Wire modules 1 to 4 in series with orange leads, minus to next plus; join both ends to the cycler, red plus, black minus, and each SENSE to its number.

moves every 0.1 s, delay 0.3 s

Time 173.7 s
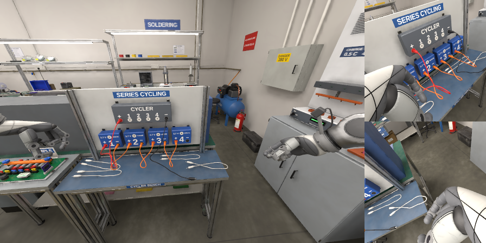C526 R578578336418558498534551579010t517532622i518570624m507547581r489543571e649528239 L391569332532594491474499404010t517468622i518431624m507453580r489457571e349526227

hold
hold
hold
hold
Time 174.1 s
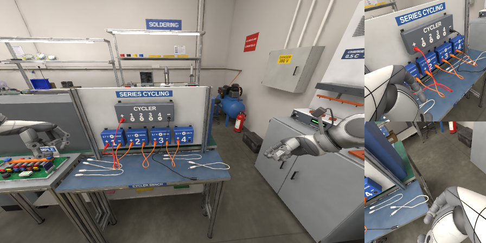C526 R579577336419558498534550579010t517532622i518570624m507547581r489543571e651529238 L392569332533594490474499404010t517468623i518430624m507453580r489457571e351526227

L500500500
L501501502501500500500
L501504506502500500500
L500507509503500500500
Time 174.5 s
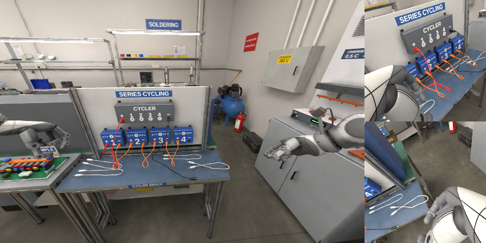C526 R580577336419558498534550579010t517532622i518570624m507547581r489543571e651529238 L393569332533594490474499404010t517468623i518430624m507453580r489457571e351527227

L500508513505500500500
L502510516506500500500
L504512518506501500500
L505513521508501500500
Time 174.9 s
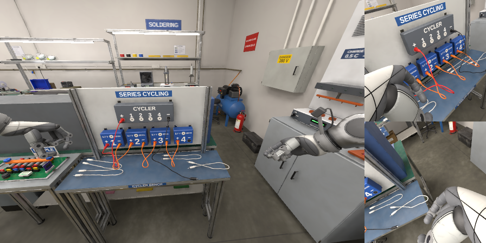C526 R579577336419558498534550579010t517532622i518570624m507547581r489543571e651528238 L393572336533594494473503404010t517468623i518430624m507453580r489457571e349531230

L506515524509501499500
L509516526510501499500e496535520
L513516528511501499500e497539520
L517516529513501498500e499542520
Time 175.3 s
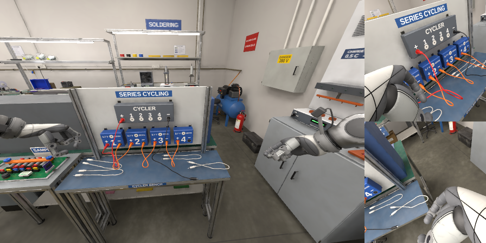C526 R579577336419558498534550579010t517532622i518570624m507547581r489543571e651529238 L394577346533594503472513405010t517468623i518430624m507453580r489457571e347541237

L521515529514501497500e502543521
L525515529515502496500e505547522
L530513529516503496500e509550525
L534511527517502496500e512551522
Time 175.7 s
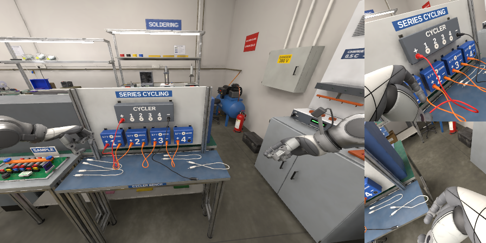C526 R579577336419558498534550579010t517532622i518570624m507547581r489543571e651529238 L401585359536592518471529409010t517468623i518430624m507453580r489457571e347559246

L535512522519502496500e516556519
L532511516521502498500e521562514
L527505512524502502500e524563508
L522488509531502510500e522547507
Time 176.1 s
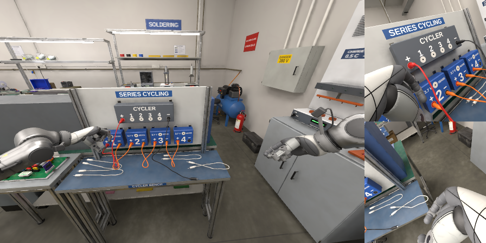C526 R579577336419558498534550579010t517532622i518570624m507547581r489543571e651529238 L412590371541584534470548418010t517468623i518430624m507453580r489457571e350575253

L522468505539503520500e516528508
L526456499544504526500e512516510
L531451492547505528500e510511512
L537452483548505530500e510509512
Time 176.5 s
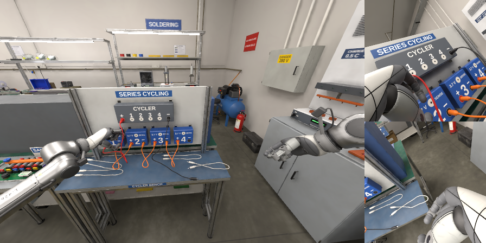C526 R579577336419558498534550579010t517532622i518570624m507547581r489543571e651529238 L424590379539569561464573442010t517468623i518430624m507453580r489457571e359598258

L544455474548506530500i499499500
L549460465549507530500
L552469457550507530500
L555477450551507531500e512508513
